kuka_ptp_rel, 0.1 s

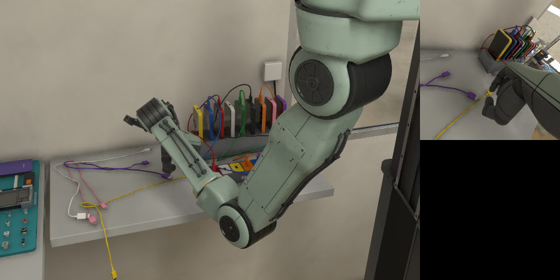R joints 50 20 97 -36 -101 68, 355 -507 892, 9 -7 -99, -63 -78 0, 6, tips 22 38 129, 24 75 131, 8 52 90, -14 48 80. Torso joints 645. Camera 285 672 1612, -2 -88 -47, -100 2 -1

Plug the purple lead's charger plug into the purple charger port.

PTP_REL {A1 0.01, A2 -0.06, A3 -0.23, A4 0.04, A5 0.24, A6 0.16}
GRIP(6.0)
